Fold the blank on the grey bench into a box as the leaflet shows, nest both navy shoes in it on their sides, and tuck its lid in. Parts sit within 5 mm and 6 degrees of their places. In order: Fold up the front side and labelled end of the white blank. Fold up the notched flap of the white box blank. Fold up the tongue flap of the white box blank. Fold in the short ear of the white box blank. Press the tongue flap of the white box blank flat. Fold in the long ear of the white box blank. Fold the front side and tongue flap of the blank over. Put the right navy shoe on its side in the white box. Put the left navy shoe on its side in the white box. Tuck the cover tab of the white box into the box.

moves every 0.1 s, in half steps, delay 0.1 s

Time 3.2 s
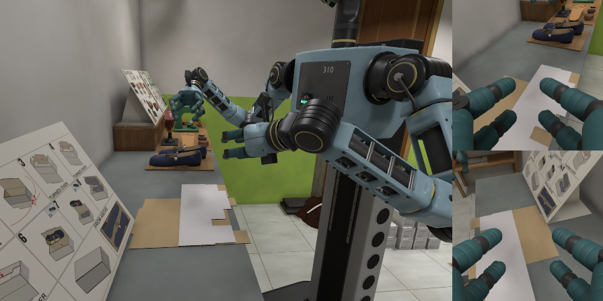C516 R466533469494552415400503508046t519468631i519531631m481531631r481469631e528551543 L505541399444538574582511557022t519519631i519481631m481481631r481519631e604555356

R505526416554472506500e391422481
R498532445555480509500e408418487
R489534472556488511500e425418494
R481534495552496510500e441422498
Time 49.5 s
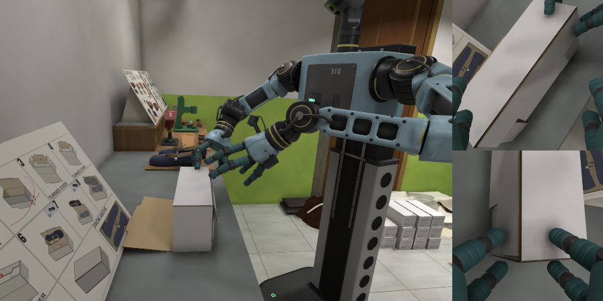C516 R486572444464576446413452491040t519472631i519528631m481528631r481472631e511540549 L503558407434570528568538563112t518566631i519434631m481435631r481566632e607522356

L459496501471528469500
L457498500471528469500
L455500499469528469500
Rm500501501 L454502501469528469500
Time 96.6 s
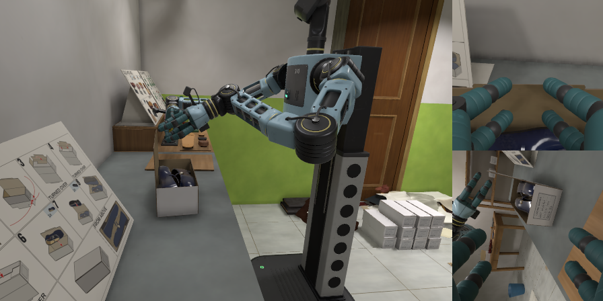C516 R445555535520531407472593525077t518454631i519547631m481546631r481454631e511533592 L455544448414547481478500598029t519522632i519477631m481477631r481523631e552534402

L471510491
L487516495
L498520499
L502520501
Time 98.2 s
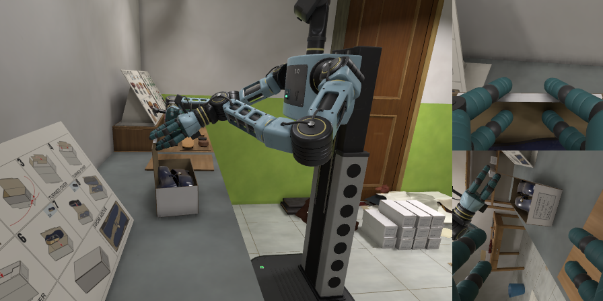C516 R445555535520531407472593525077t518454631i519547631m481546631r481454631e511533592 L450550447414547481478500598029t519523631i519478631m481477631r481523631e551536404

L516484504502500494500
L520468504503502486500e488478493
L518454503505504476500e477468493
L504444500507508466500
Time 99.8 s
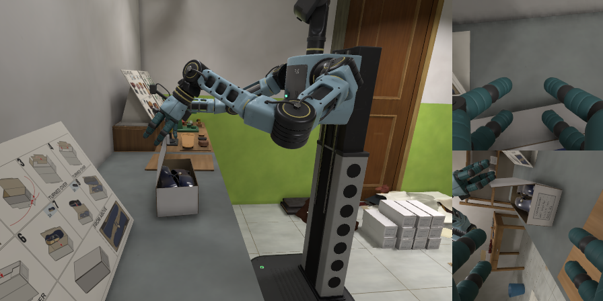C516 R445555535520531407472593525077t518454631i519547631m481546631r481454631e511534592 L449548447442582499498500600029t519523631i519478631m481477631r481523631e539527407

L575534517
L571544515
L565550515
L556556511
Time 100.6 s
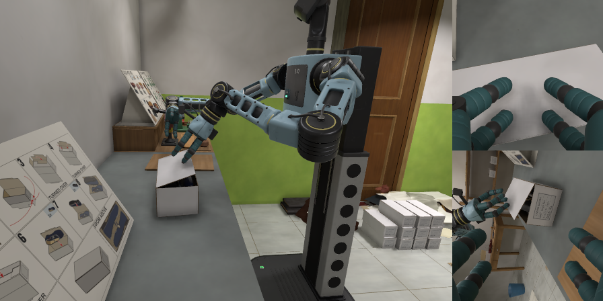C516 R445555535520531407472593525077t518454631i519547631m481546631r481454631e511533592 L468562451442582499499500600029t519523631i519478631m481477631r481523631e553532400

L514540503
L508530501
hold
hold
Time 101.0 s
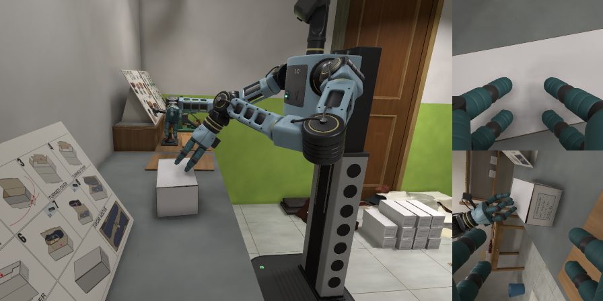C516 R445555535520531407472593525077t518454631i519547631m481546631r481454631e511534592 L469568452442582499499500600029t519523631i519478631m481477631r481523631e556534399

hold
hold
L512466496t500505500i500494500m500495500r500506500
L528432489t500515500i500484500m500485500r500518500
L550414472500506500500
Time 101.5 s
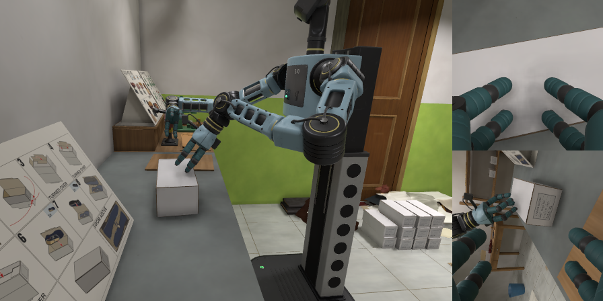C516 R445555535520531407472593525077t518454631i519547631m481546631r481454631e511534592 L470568452442582499499500600031t519524632i519477631m481476631r481523631e556534399

L570422453500512500500r500511500
L587438438500518500500m500495500r500503500
L595452428500520500500
L598460425501522498500
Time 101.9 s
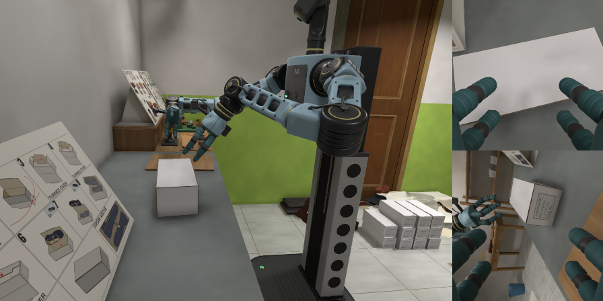C516 R445555535521531407472593525077t518454631i519547631m481546631r481454631e511534592 L479556446442581502504500600059t519538632i519463631m481463631r481538631e564525392

L594464430499520497500
L571472451499516497500
hold
hold
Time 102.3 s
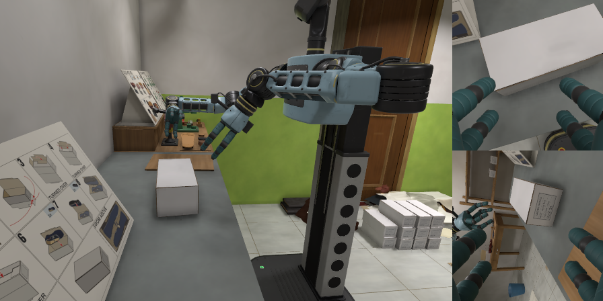C516 R445555535521531407472593525077t518454631i519547631m481546631r481454631e510533592 L493550435443581508515500599060t519538631i519462631m481462631r481538631e585501384

hold
hold
hold
L504498500
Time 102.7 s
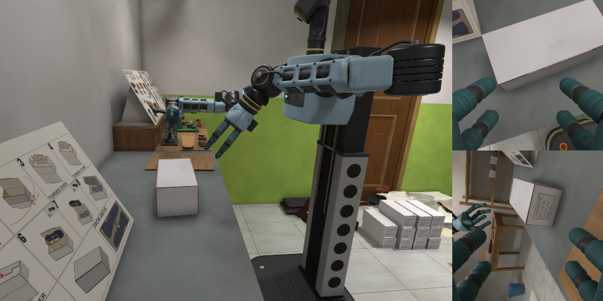C516 R445555535520531407472593525077t518454631i519547631m481546631r481454631e510533592 L494550434443582509517500599060t519538631i519462631m481462631r481538631e588496384

hold
hold
hold
hold
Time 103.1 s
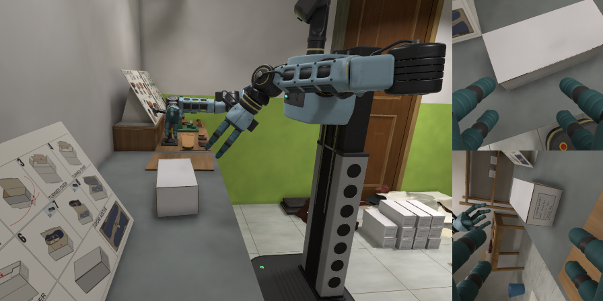C516 R445555535520531407472593525077t518454631i519547631m481546631r481454631e510534592 L495549434443582509517500599060t519538631i519462631m481462631r481538631e588496384

hold
hold
hold
hold
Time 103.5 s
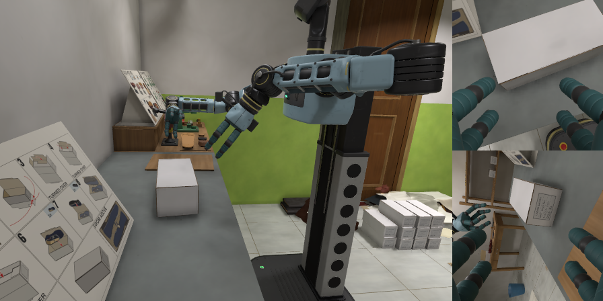C516 R445555535520531407472593525077t518454631i519547631m481546631r481454631e510534592 L495549434443582509517500599060t519538631i519462631m481462631r481538631e588496384

hold
hold
hold
hold
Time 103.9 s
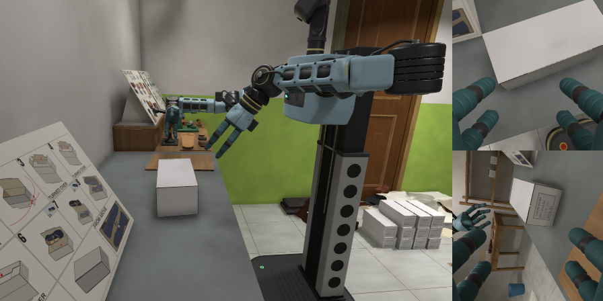C516 R445555535520531407472593525077t518454631i519547631m481546631r481454631e510534592 L495549434443582509517500599060t519538631i519462631m481462631r481538631e588496384

done
